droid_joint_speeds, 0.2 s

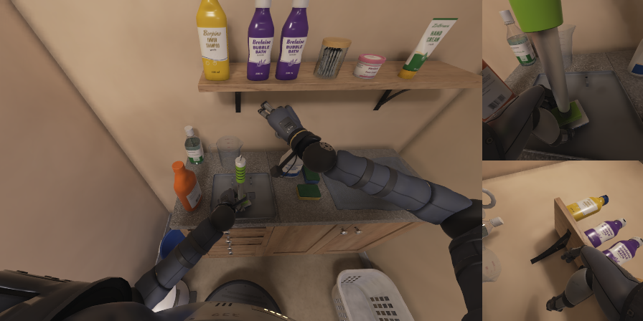R joints 66 40 -75 118 -7 -43 50, 604 -21 1210, 82 18 -54, 33 63 70, 88, tips 15 -5 124, 24 98 125, 6 99 125, -10 40 66, -22 39 59. L joints -1 13 -37 116 -20 -75 84, 456 68 898, 25 -37 -89, -82 -57 0, 49, tips 14 -14 124, 20 -78 125, 4 -78 126, -12 -77 121, -28 -89 109. Torso joints 814. Base. Head 8 47. Camera 129 12 1525, 67 10 -74, 14 -99 0

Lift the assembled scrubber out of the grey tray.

[-0.75, 0.26, 0.39, -0.08, -1.16, 0.62, -0.35, 0.08, 0.000, 0.000, 0.000, 0.000, 0.000, 0.000, 0.000, 0.000, 0.000, 0.000, 0.000, 0.000, 0.000, 0.000, 0.000, -0.01, 0.00, 0.00, -0.01, 0.00, 0.01, 0.01, 0.65, 0.007, 0.000, -0.001, 0.000, 0.000, 0.000, 0.000, 0.000, 0.000, 0.000, 0.000, 0.000, 0.000, 0.000, 0.000, 0.004, 0.000, 0.000, 0.00, 0.00, 0.00]
